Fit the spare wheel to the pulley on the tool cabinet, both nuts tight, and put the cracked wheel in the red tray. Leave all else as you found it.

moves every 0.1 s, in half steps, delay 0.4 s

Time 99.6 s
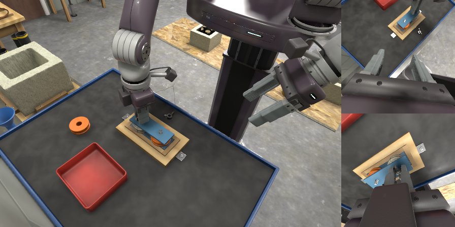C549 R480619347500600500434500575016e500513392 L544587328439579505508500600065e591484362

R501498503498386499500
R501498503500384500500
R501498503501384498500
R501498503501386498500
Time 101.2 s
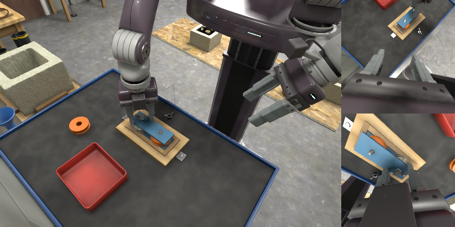C549 R479619346500600500400500504045e500513392 L544587328439579505508500600065e591484362

R499498502500614500500
R501498503502614501500
R501498503501614503500
R501498503499614502500
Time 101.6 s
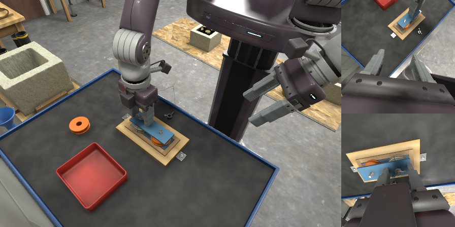C549 R480619346500600500439500579045e500513392 L544587328439579505508500600065e591484362

R501498503499598502460
R498498504500518500460
R499498502498432499475
R499498502498394499500
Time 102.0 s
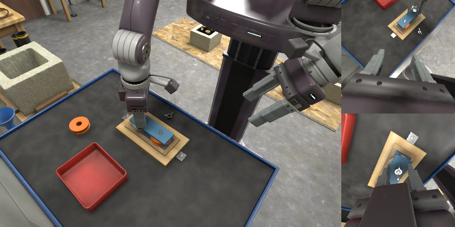C549 R480619346500600501521500598045e500513392 L544587328439579505508500600065e591484362

R501498503500386500500
R501498503501384498500
R501498503501384498500
R499498502498386499500
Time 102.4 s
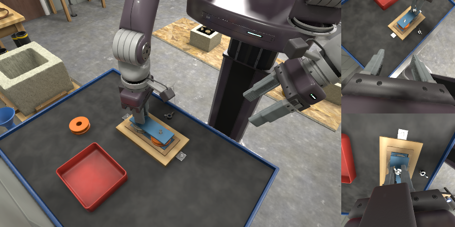C549 R479619346500600500516500599016e500513392 L544587328439579505508500600065e591484362

R499498502498384499500
R499498502500384500500
R501498503500386500500
R501498503501386498500
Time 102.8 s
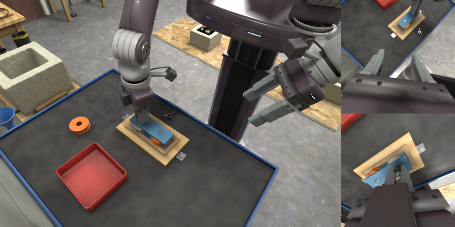C549 R479619346500600500434500575015e500513392 L544587328439579505508500600065e591484362

R501498503501384498500
R501498503498386499500
R501498503498386499500
R501498503501386498500
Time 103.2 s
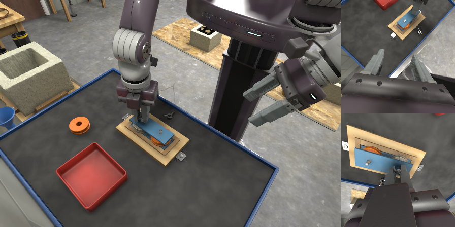C549 R479619346500600500400500498015e500513392 L544587328439579505508500600065e591484362

R501498503501394498500
R501498503498434499500
R501498503498478499500
R501498503500496500500
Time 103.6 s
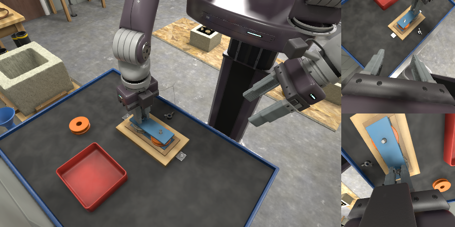C549 R479619346500600500438500422015e500513392 L544587328439579505508500600065e591484362

hold
hold
R501500503500548500530
R501500503500598500500
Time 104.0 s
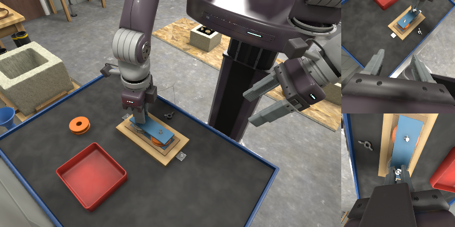C549 R479619346500600500473500404015e500513392 L544587328439579505508500600065e591484362

R499500502500614500500
R499498502502614501500
R501498503502614501500
R501498503499614502500
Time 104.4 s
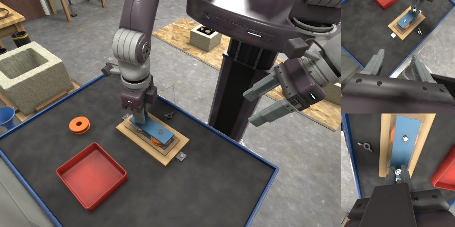C549 R480619347500600500450500413042e500513392 L544587328439579505508500600065e591484362

R501498503499616502500
R501498503500614500500
R499498502500614500500
R499498502500614500500
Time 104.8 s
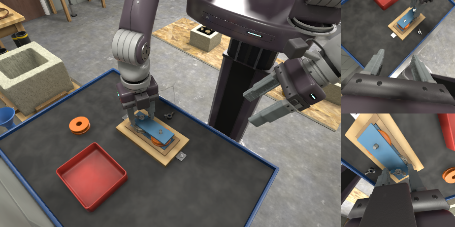C549 R479619346500600500402500482045e500513392 L544587328439579505508500600065e591484362

R501498503500614500500
R501498503502614501500
R501498503502616501500
R501498503499614502500
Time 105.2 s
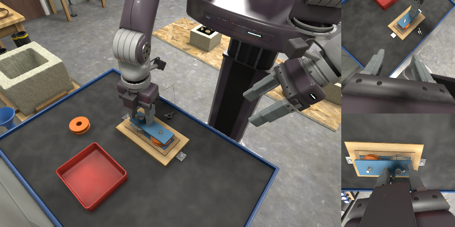C549 R479619346500600500423500564045e500513392 L544587328439579505508500600065e591484362

R499498502499614502500
R499498502499598502460
R501498503500518500460
R501498503500432500463
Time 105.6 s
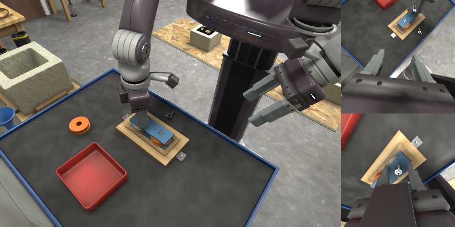C549 R480619346500600501499499600045e500513392 L544587328439579505508500600065e591484362

R499498502498394499500
R499498502499386497500
R499498502501386498500
R499498502500386500500
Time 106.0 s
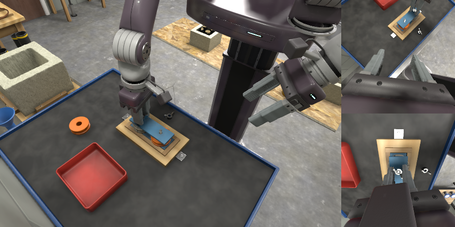C549 R480619346500600500535500593016e500513392 L544587328439579505508500600065e591484362

R501498503498384499500
R501498503498384499500
R499498502501386498500
R499498502501384498500
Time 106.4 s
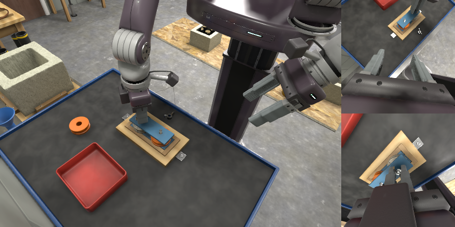C549 R479619346500600500452500588015e500513392 L544587328439579505508500600065e591484362

R501498503498386499500
R501498503498386499500
R499498502500386500500
R501498503500384500500
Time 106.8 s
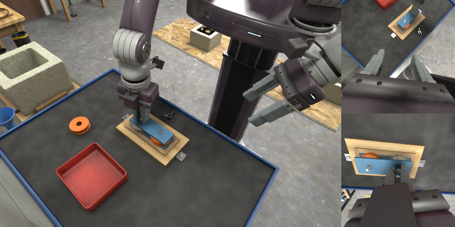C549 R479619346500600501402500520015e500513392 L544587328439579505508500600065e591484362

R501498503499384497500
R501498503499402497530
R499498502500482500500
R501498503502568501500
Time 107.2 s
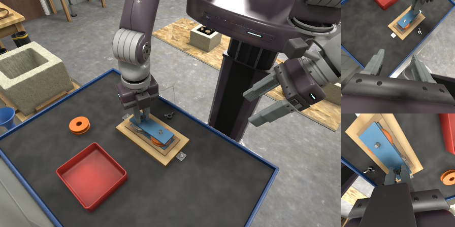C549 R479619346500600500422500437015e500513392 L544587328439579505508500600065e591484362

R501498503500608500500
R501498503499614502500
R501498503499614502500
R501498503500616500500
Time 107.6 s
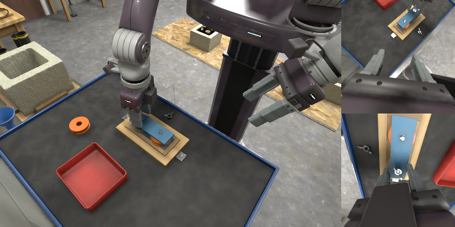C549 R479619346500600500450500413045e500513392 L544587328439579505508500600065e591484362

R498498504500616500500
R498498504502614501500
R501500503500614500500
R502500501500614500500
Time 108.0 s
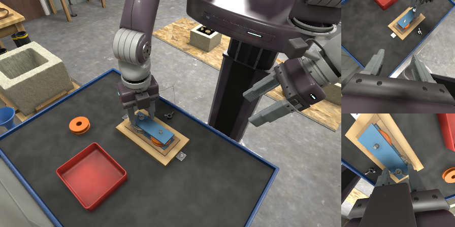C549 R480618346500600500402500482045e500513392 L544587328439579505508500600065e591484362

R501498503500614500500
R501498503499614502500
R499498502501616503500
R501498503500614500500
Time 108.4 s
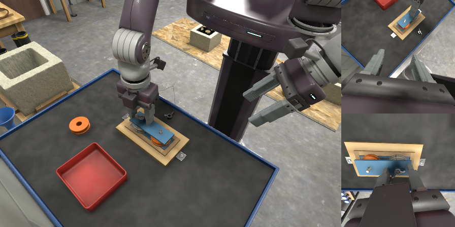C549 R479619346500600500423500564045e500513392 L544587328439579505508500600065e591484362

R501498503500614500500
R499498502500608500500
R499498502499566502500
hold
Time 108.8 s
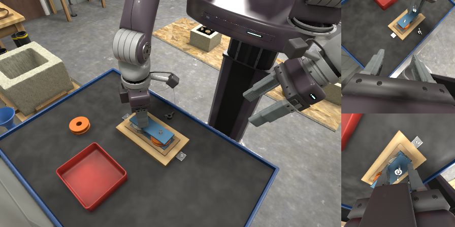C549 R479619346500600501500499600045e500513392 L544587328439579505508500600065e591484362

R501498503500502500500
hold
R501498503500492500460
R501498503500452500460
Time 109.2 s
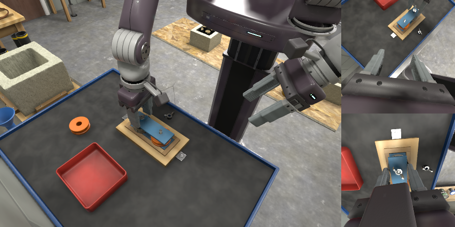C549 R479619346500600500558500581045e500513392 L544587328439579505508500600065e591484362

R501498503498408499463
R499498502498388499500
R499498502501386498500
R499498502501384498500
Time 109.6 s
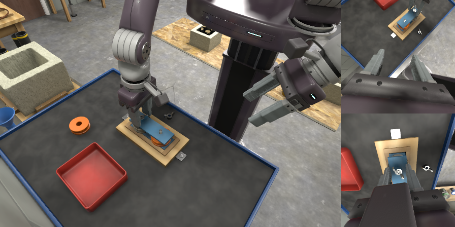C549 R480619346500600500545500589016e500513392 L544587328439579505508500600065e591484362

R499498502498386499500
R499498502498386499500
R499498502500386500500
R499498502501384498500
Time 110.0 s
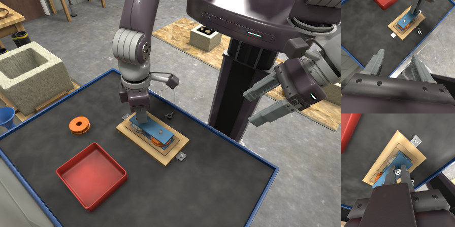C549 R480618346500600500461500592015e500513392 L544587328439579505508500600065e591484362

R499498502501386498500
R499498502498386499500
R501498503498384499500
R501498503498386499500
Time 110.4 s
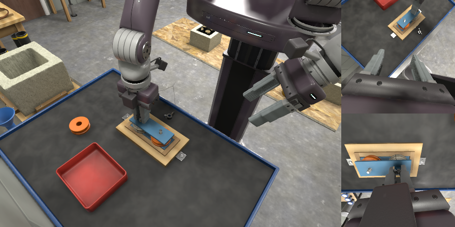C549 R479618346500600500404500529015e500513392 L544587328439579505508500600065e591484362

R501498503501386498500
R501498503501386498500
R501498503498400499530
R501498503500480500500
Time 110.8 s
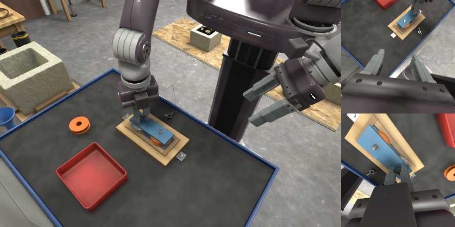C549 R479618346500600500416500446015e500513392 L544587328439579505508500600065e591484362

R501498503500568500500
R499498502500608500500
R499498502500616500500
R501498503500614500500
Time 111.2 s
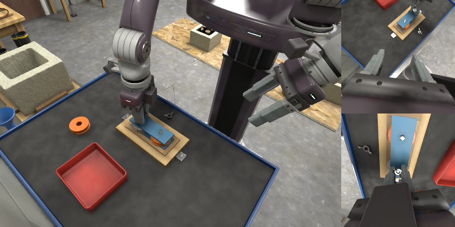C549 R479618346500600500458500409045e500513392 L544587328439579505508500600065e591484362

R501498503502614501500
R501498503502616501500
R501500503499614502500
R501500503499616502500
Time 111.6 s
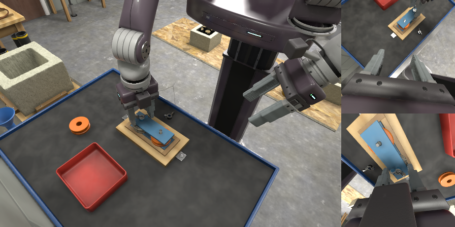C549 R479618346500600500404500471045e500513392 L544587328439579505508500600065e591484362

R501498503500616500500
R498498504500614500500
R498498504500614500500
R501498503500614500500
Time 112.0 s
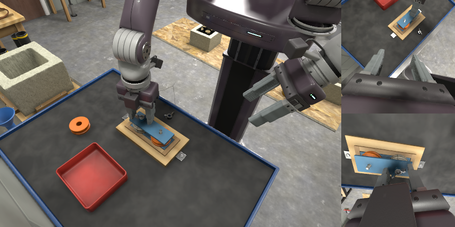C549 R480618346500600500417500556045e500513392 L544587328439579505508500600065e591484362

R501498503501612503500
R501498503501612503500
R501498503499606502500
R499498502500568500500
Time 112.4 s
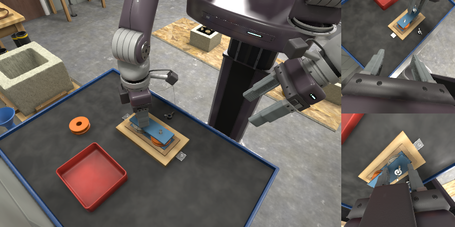C549 R479618346500600500489500599045e500513392 L544587328439579505508500600065e591484362

R499498502500524500500
hold
hold
R501498503498454499460
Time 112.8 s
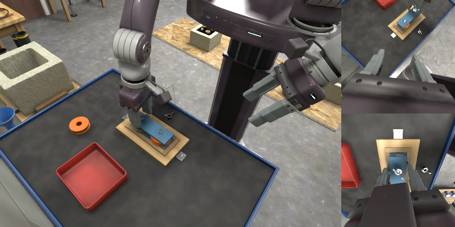C549 R479618346500600501557499582045e500513392 L544587328439579505508500600065e591484362

R501498503498408499460
R501498503500392500466
R501498503501392498500
R501498503501392498500
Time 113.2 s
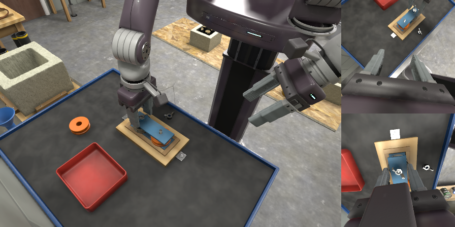C549 R479618346500600500546500589034e500513392 L544587328439579505508500600065e591484362

R501498503500392500500
R501498503498390499500
R501498503499390497500
R501498503501392498500
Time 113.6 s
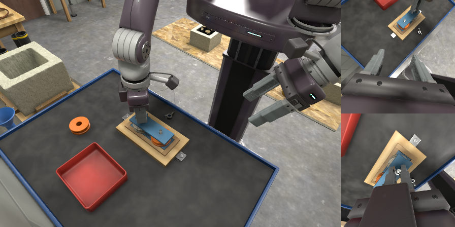C549 R479618346500600500467500594015e500513392 L544587328439579505508500600065e591484362

R501498503500392500500
R501498503498392499500
R501498503500392500500
R499498502500392500500
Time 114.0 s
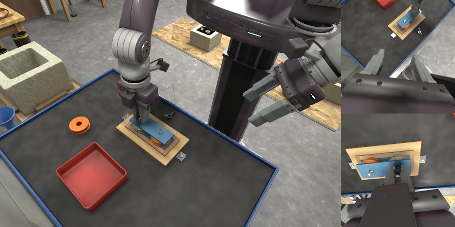C549 R479618346500600500408500539015e500513392 L544587328439579505508500600065e591484362

R499498502501392498500
R499498502501392498500
R501498503498392499500
R501498503498392499500
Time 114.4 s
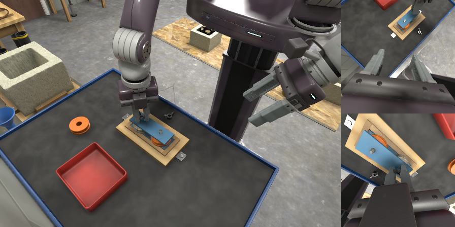C549 R480618346500600500409500459015e500513392 L544587328439579505508500600065e591484362

R500498504498390499500
R499498502498392499500
R499498502500400500500
R501496503500438500500
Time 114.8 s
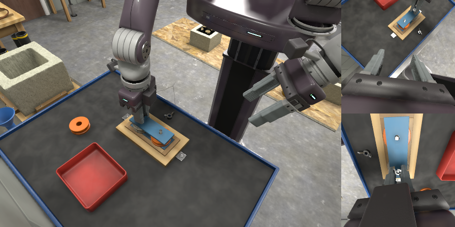C549 R480618346500600500469500405015e500513392 L544587328439579505508500600065e591484362

R501494503500478500500
hold
hold
hold
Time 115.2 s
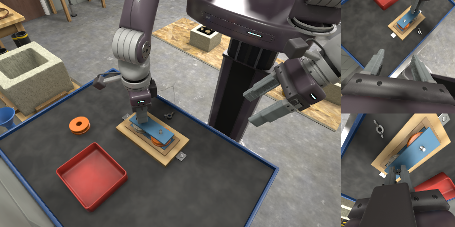C549 R480618346500600500535500406015e500513392 L544587328439579505508500600065e591484362

R499482502
R500470504500506500500
R503474517500532500500
R508486530500560500500
R510494540500586500500
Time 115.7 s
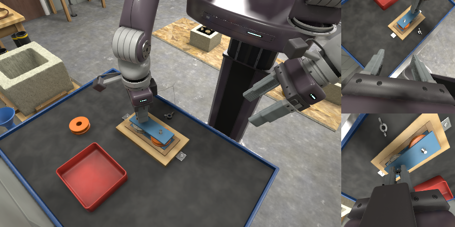C549 R479616346500600500536500407015e500512393 L544587328439579505508500600065e591484362

R512498547500602500500
R513498550502608501500
R513498550502608501500
R513498550502610501500
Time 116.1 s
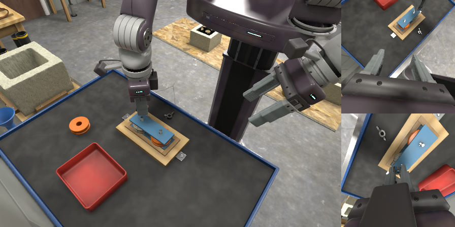C549 R481613352500600500494500400015e501506396 L544587328439579505508500600065e591484362

R513500548500610500500
R512510541500610500500
R510522535500610500500
R506540525502608501500
